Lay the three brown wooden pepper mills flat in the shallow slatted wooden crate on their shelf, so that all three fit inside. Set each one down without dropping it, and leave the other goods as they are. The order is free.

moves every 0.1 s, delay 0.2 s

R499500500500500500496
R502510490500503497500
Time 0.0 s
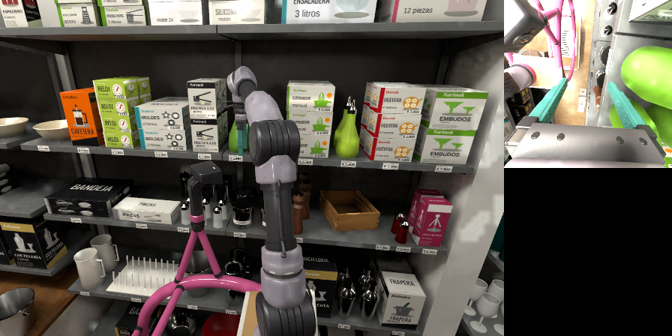C522 R492587503500600500516500599080e512551412

R507525475501507492500
R511538469502510488500
R513546475502511488500
R515550485502511489500
R517551490502511489500
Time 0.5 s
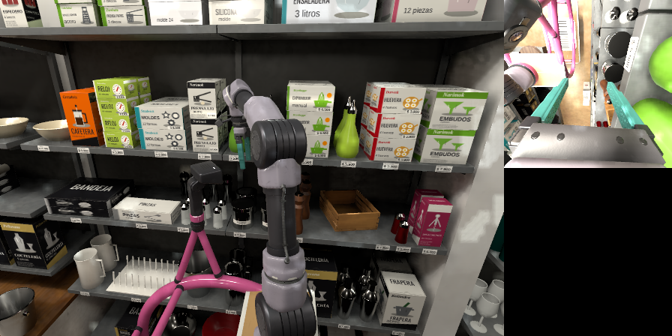C522 R495600494512599501526496596076e513548402

R519551494502511490500
R520551497502510492500
R522550500503509494500
R522549502504508495500
R522547504506508497500
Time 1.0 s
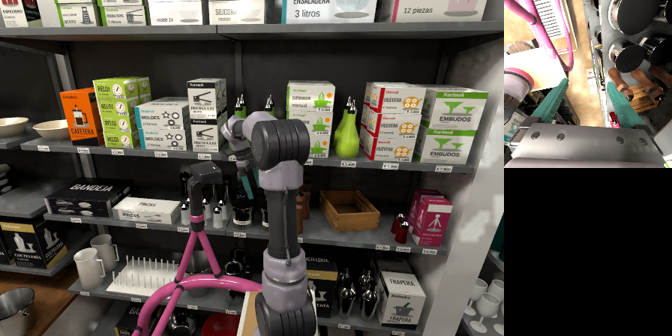C522 R505627490529596500543487589076e514548398

R522547505507507498500
R522547503508506499500
R521546501510505500500
R520545499511504501500
R519544497512503502500
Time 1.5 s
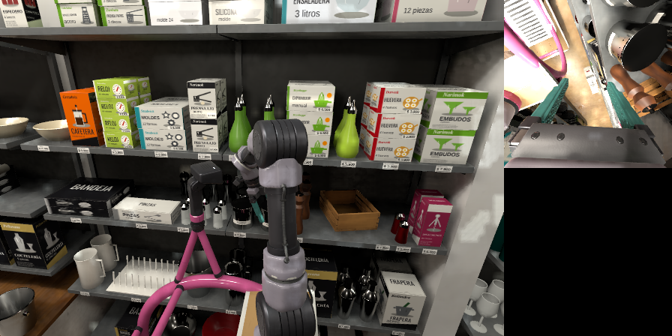C522 R516650491534594505553477582076e514548403

R519543496511502504500
R519542495511502507500e501501505
R519540495510502509500
R518536496508502511500
R518530497506502512500
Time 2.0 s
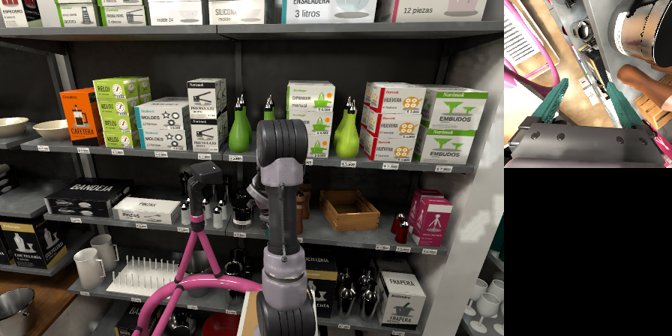C522 R528676490528593523560464571076e516549405

R516525497505502513500
R514516497504501512500
R514508497502501511500
R511502498502502510500e529501497
R510497499502502510500e526500492
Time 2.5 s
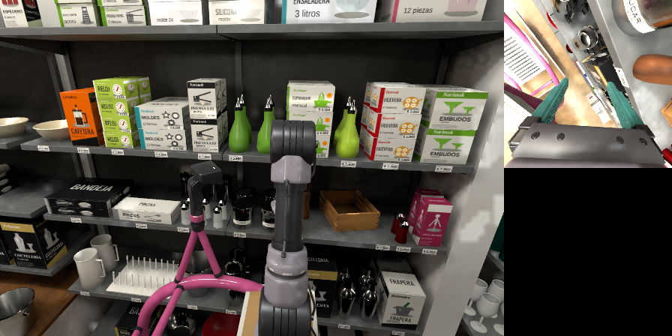C522 R537690488508595531570472566076e523551411

R510493500503501510500e526500488
R510489502505501510500e526500485
R511487505506500509500e526500484
R512486508508499510500e529502484
R513485510509499511500
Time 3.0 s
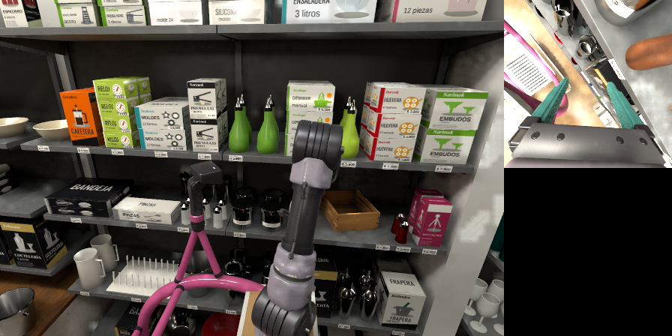C522 R543687488493593537576481563076e537551407

R515482513510499512500
R516480515511497513500
R518478516511496515500
R518477515511495516500
R517476515509494516500
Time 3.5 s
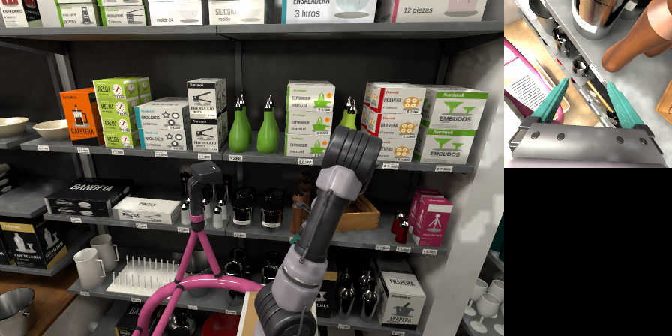C522 R551678494473581552577486562076e555553398

R517475515508493516500
R516474518508493516500
R515474520508493516500
R509482515505495511500
R503492507502498505500
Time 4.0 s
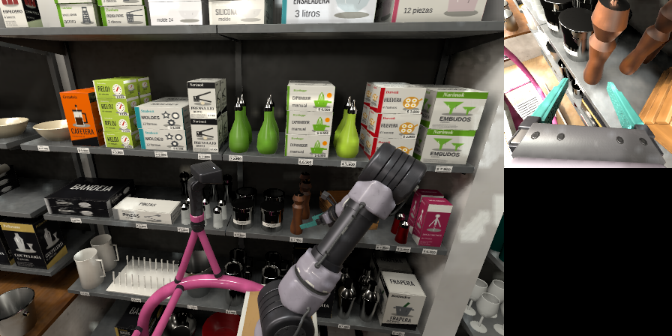C522 R560665502446560559572497569076e576563393

hold
hold
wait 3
R498499500
hold
hold
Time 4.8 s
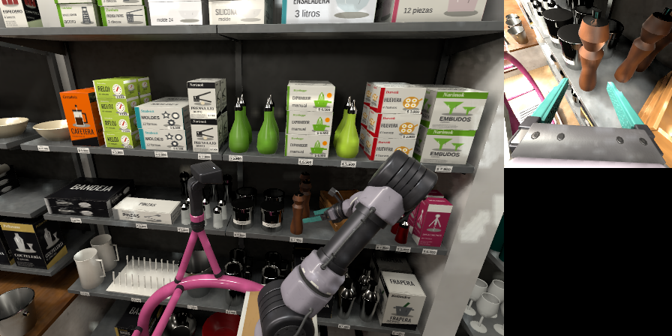C522 R562662505440554559570500572076e583568393

hold
Re505503497
Re518512488
Re529521481
Re533526479
Re531527481
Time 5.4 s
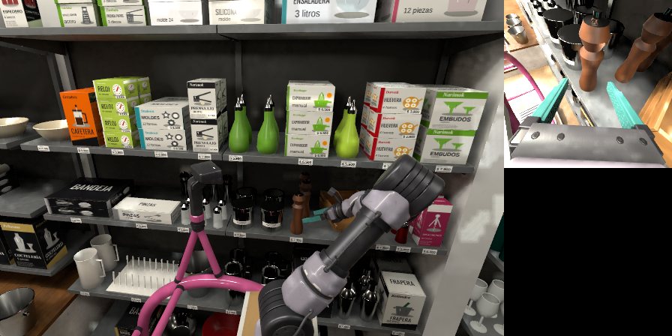C522 R562662505440554558570500572076e586569391

Re529528483
Re528529485
Re526530486
Re525531488
Re523532490
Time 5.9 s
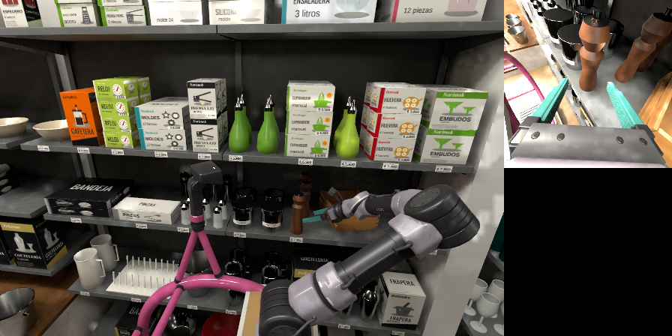C522 R562662505440554559570500572076e602584381

Re522533491
Re520533493
Re519535494
Re515529496
hold
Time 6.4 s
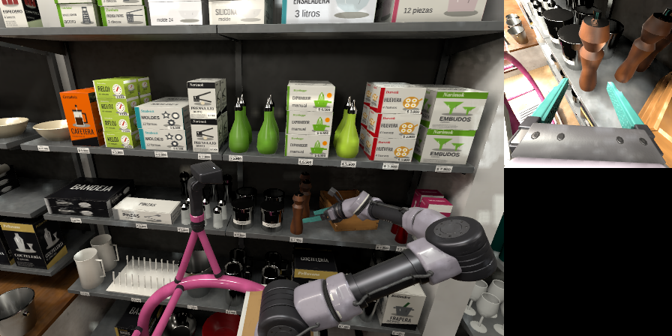C522 R562662505440554559570500572076e614601376

hold
hold
R491503509
R483508517
R478510521
R479509520
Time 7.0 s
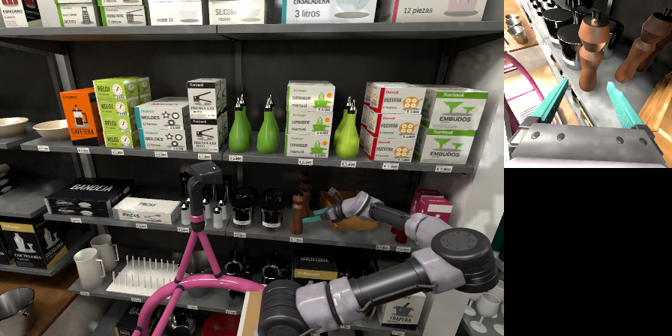C522 R562662505440554559570500571076e618608376

R480509519
R481508517500500500460e499502524
R486506513500500500460
R491503507500500500460
hold
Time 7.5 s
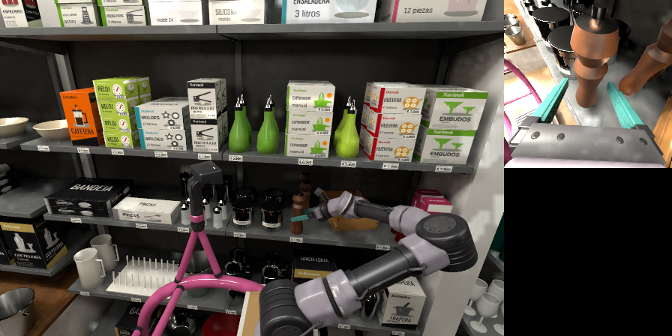C522 R551668517440554558570500572076e617607390

R498499500500500499460
R499499500500500499490
R499499500500500500490
R499499500500500500490
hold
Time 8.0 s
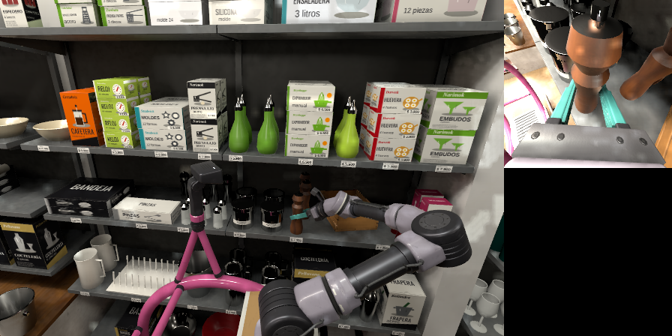C522 R549668519440555558570500572041e616607393

hold
hold
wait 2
R499492500
R500484500501499499500
R503481500505496497500
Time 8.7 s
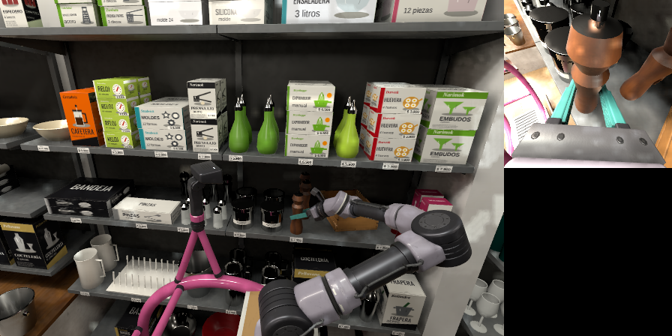C522 R549668519440555558570500572040e616607393

R508482501509493494500
R512483502512491491500
R514484502513491490500
R516486502514490490500
R517487503514490490500e511524494
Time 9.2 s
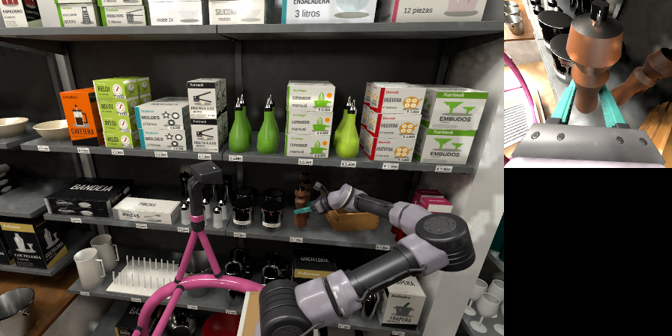C522 R552660519439553559562486577040e617608390

R517488503514490490500e510525496
R519488503513490490500
R519489504513490490500
R519489505514490490500
R519490506514490490500
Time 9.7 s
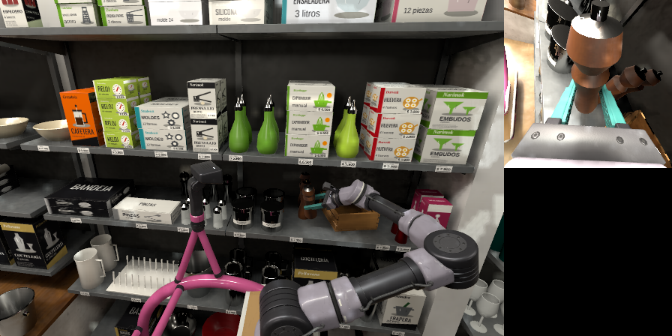C522 R563653521438550561540454579040e622618387

R518491507514490490500
R516492509513490490500
R516492510513490490500
R515493512513490490500
R516495513514490490500e502519516
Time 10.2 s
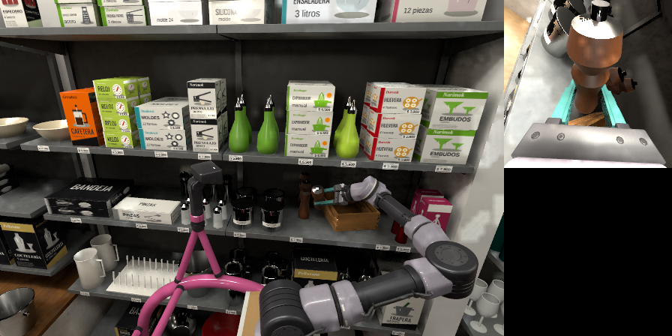C522 R573649525436546561515430570040e625628389

R516495515513490489500e501518519
R518497516513490489500e499514520
R520499516512489489500e498510521
R522502516512490488500e497508522
R523504516511490487500
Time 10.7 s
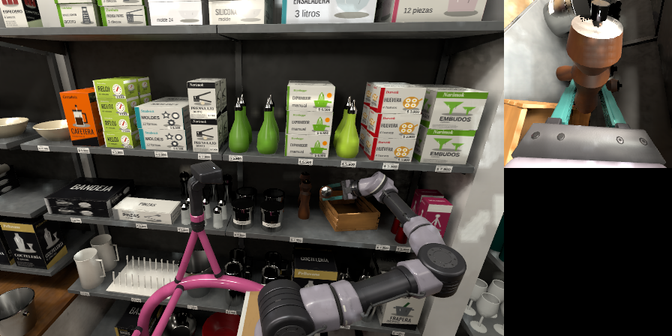C522 R583648532433545559488415551040e625637398

R524506517511490487500
R525506517511490487500
R526508517510490486500
R526508517510490485500
R526508517510490486500
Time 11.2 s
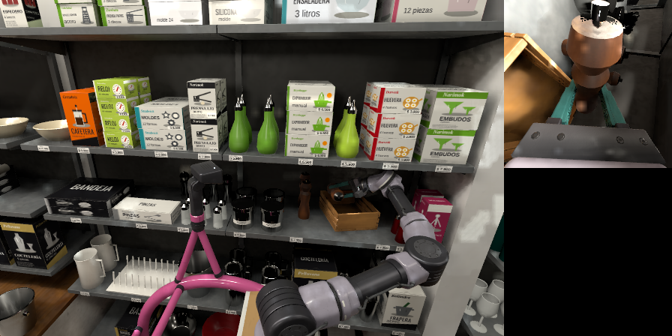C522 R596651541433549556461413529040e623639410

R526508517509490486500
R526508517509490486500
R526508518510490485500
R526508517509490486500
R515504510506494491500
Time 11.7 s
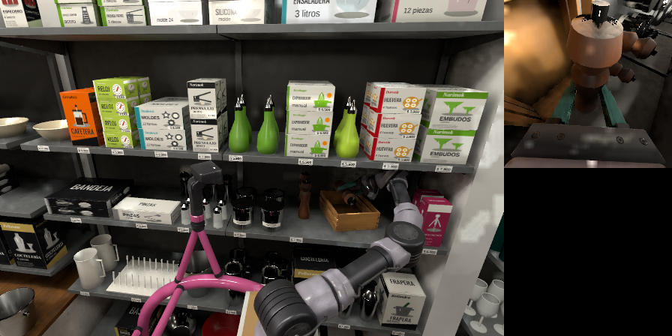C522 R611656550436556552436423504040e616637426

hold
R500498499
hold
hold
hold
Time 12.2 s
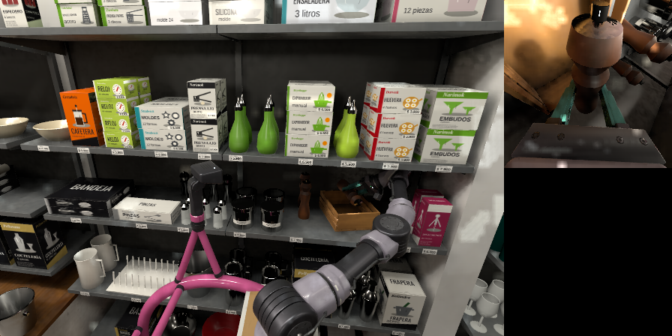C522 R617658554438559552428431494040e611636436

hold
R499498498
hold
R499497498
hold
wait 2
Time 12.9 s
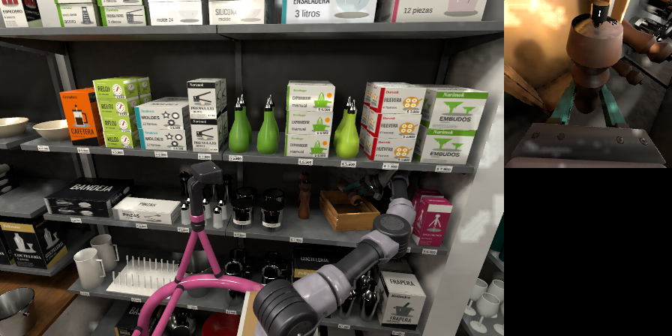C522 R617658553438559552428430494040e611636436

R503508499500500493500e503503495
R507518498501500486500
R509522498502500483500
R509521498502500483500
R509521498501500483500
R510521498501501483500
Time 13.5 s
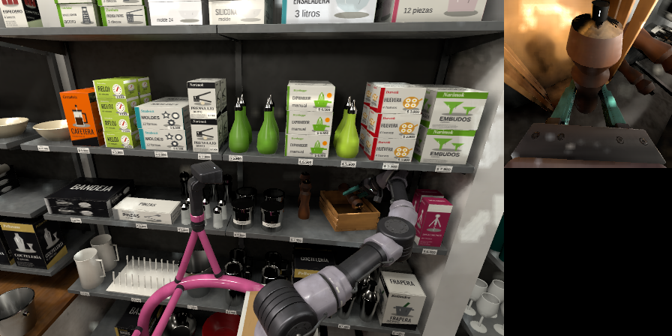C522 R620664553448568552418443493040e613637432

R509520499501501483500
R509519500501500484500
R507517500501500486500
R507514500501500488500e504501493
R504509499501500492500
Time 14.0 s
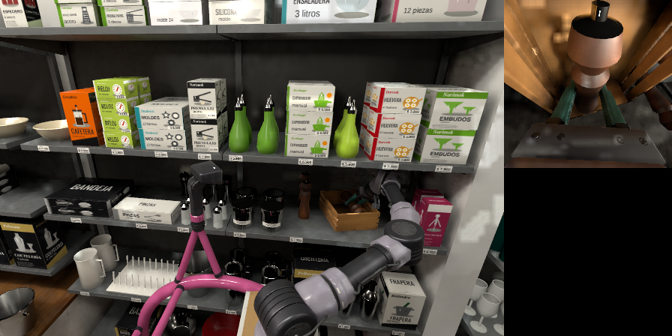C522 R624675553469578554406467493040e616635426

R501504499500500495500
R500500499
hold
hold
hold
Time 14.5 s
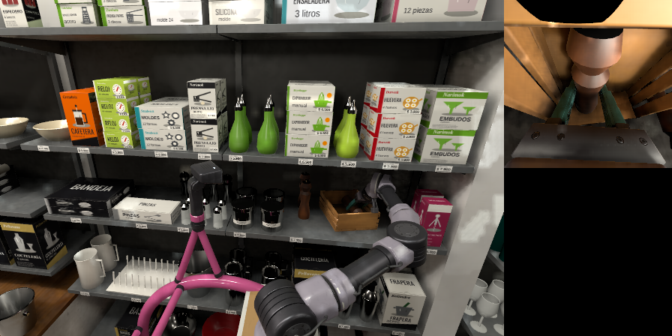C522 R627682553482582554402483493040e617635424

R498498500501500500510
R498498500501500500505
R499499499
hold
R500494499501500500500
R501484500503500500500
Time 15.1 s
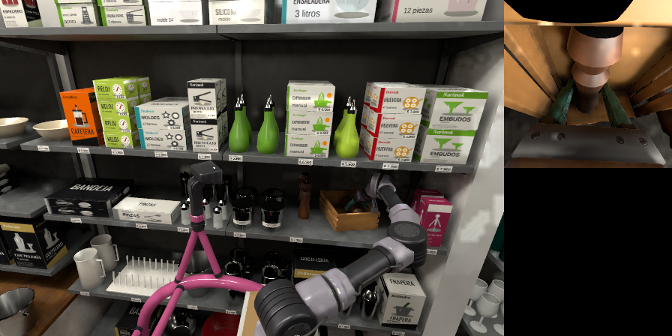C522 R627681553482582555402483493050e617635424

R502477500505500502500
R500473500506500505500
R497474500505500509500
R492474499502499513500e499505505
R489478499499499516500
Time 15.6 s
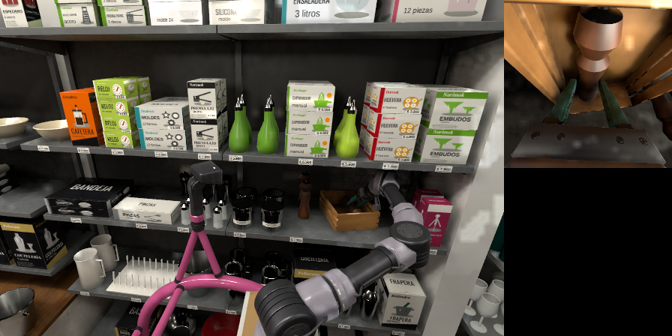C522 R628674553479577560402480492045e618633421

R488482498497501517500
R488487496496503516500
R488489495495505516500
R487490495494506516500
R487491495493507516500
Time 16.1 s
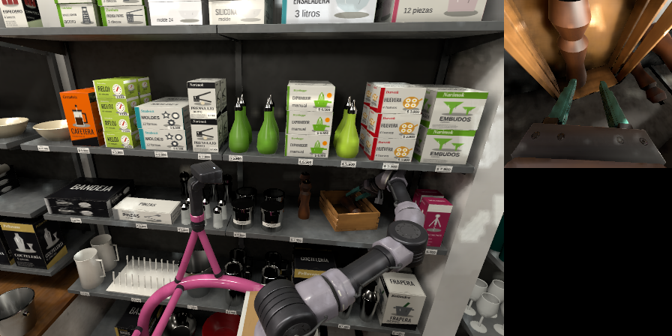C522 R624664553462571560410457493045e617635424

R487492494492507516530
R488493494492508515500
R488494494491508515500e502504497
R487494494490508514500e502504497
R487495494490509514500
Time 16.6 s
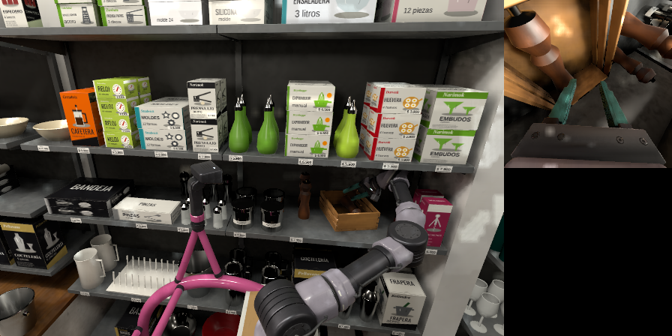C522 R618660550449564557426433510045e617635424

R487494494490509514500
R489494494489509514500
R487494494489508513500
R487495494489509513500
R488495495489509513500
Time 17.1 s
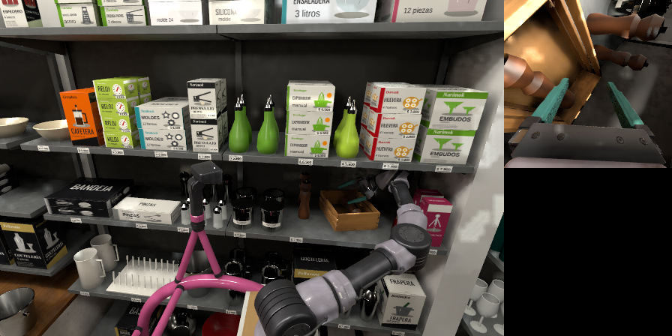C522 R612657547441560554452420536075e618636422

R487494495488509513500
R487494496488509512500
R486494496489509512500e502501495
R486494496489509512500e503502495
R486495495488509512500
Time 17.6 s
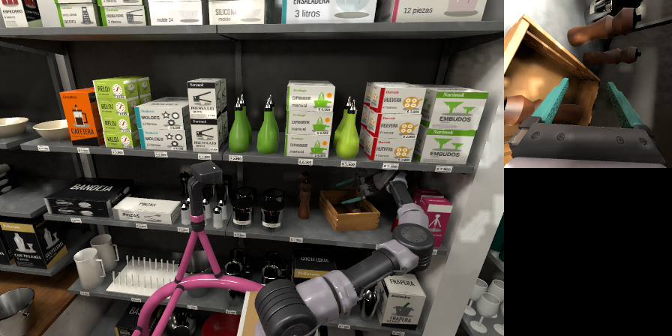C522 R606655545436556552479422559075e619634419

R485495496487509512500
R484496496487509511500
R483497497487509510500
R482499496487510510500
R482502496487510510500
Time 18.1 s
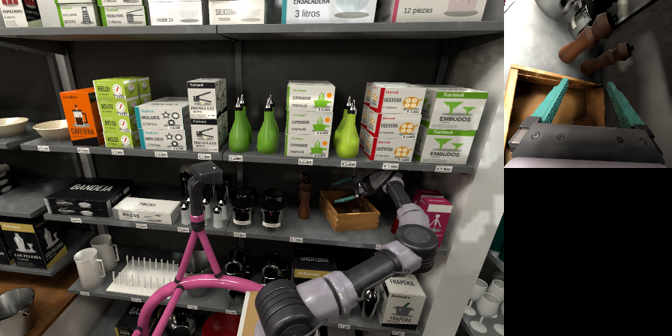C522 R598653543433554551507436576075e620633417

R481503496487509510500e501499496
R480505497486509510500e501499498
R481507497486509509500e500497497
R482508497486509509500e500496497
R482509497486509509500
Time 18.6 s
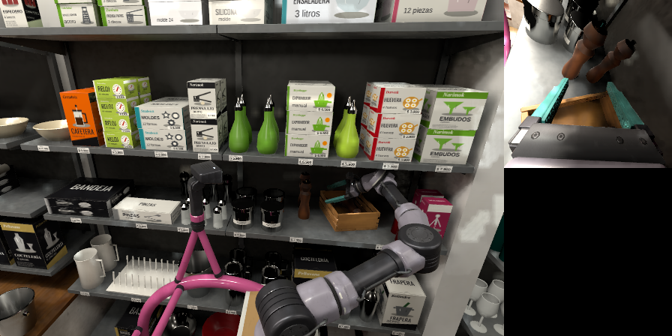C522 R589655542432553550531459586075e620631414

R481510498486509509500
R480510498487509509500
R481510497487509509500
R486507497489507507500
hold
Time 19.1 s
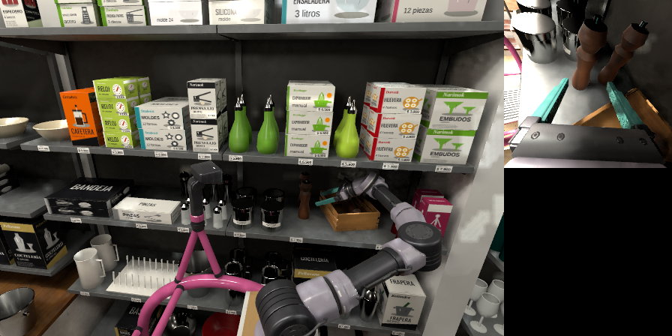C522 R580660541431554548550488586075e620629413

hold
R499499500500500500500
hold
R491502504e500504503
R479507510e498506511
R470511516e495505517
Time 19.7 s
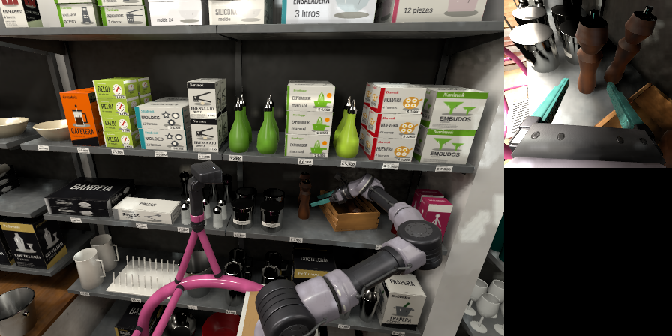C522 R576662540430554547556500583075e619627413

R469512518e493504520
R475509515500501500460e494504516
R484505509500501500460
R493501504500500499460
R497500501
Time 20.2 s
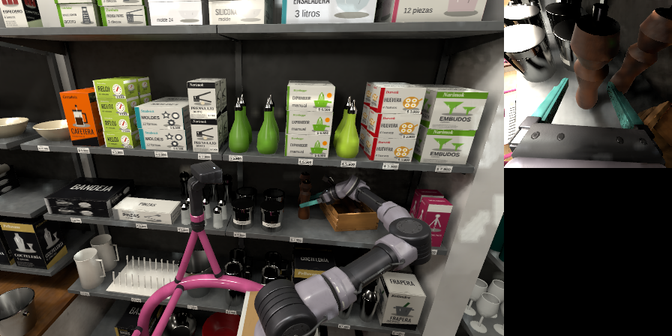C522 R564668548430554547556501583075e617630421

R498499500500500500460
R499499499500500500460
R499499499500500500490
R499499499500500500490
R499499499500500500490
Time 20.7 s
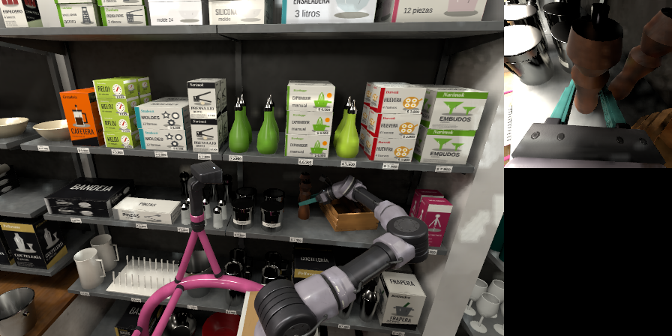C522 R562668549431555547556500583041e616630423

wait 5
R499492499
R499484499501500500500
R501480499504498498500
R504481498508496496500
R506483497511494494500
